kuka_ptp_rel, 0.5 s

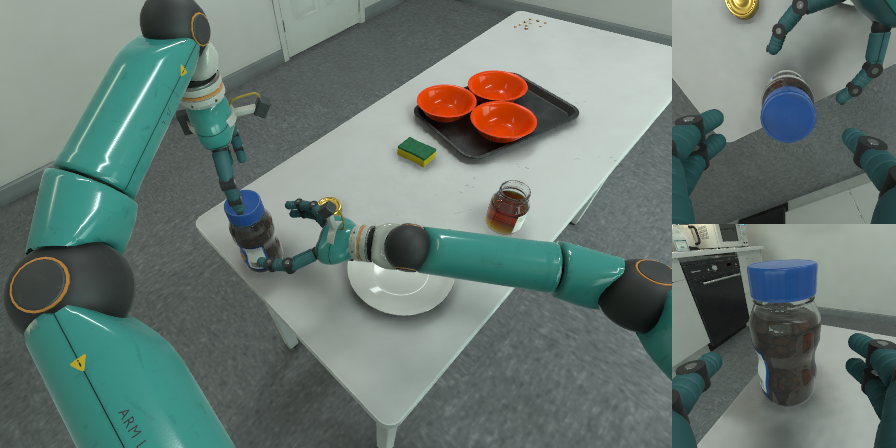R joints 114 18 -72 72 50 -13 118, 582 331 100, 31 93 -21, 95 -31 0, 107, tips 0 -62 145, 12 62 146, -12 62 146. L joints 142 76 -85 60 -77 109 -149, 608 385 215, 0 1 -100, -97 -25 0, 100, tips 0 59 145, 12 -59 147, -12 -59 147. Torso joints 268. Camera 178 176 611, 64 8 -77, 3 -100 -9

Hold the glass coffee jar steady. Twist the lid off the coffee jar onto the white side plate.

R: PTP_REL {A1 13.86, A2 -10.09, A3 -23.91, A4 -19.96, A5 20.37, A6 17.23, A7 3.52}
R: GRIP(92.5)
R: SET_thumb({thumb_x 0.0, thumb_y 2.0, thumb_z 0.0})
R: SET_index({index_x 0.0, index_y -8.1, index_z -0.1})
R: SET_middle({middle_x 0.0, middle_y -8.1, middle_z -0.1})
L: PTP_REL {A1 -4.36, A2 2.60, A3 -1.94, A4 6.23, A5 1.30, A6 -6.62, A7 2.10}
L: GRIP(88.2)
L: SET_thumb({thumb_x 0.0, thumb_y -1.6, thumb_z 0.0})
L: SET_index({index_x 0.0, index_y 5.9, index_z -0.1})
L: SET_middle({middle_x 0.0, middle_y 5.9, middle_z -0.1})
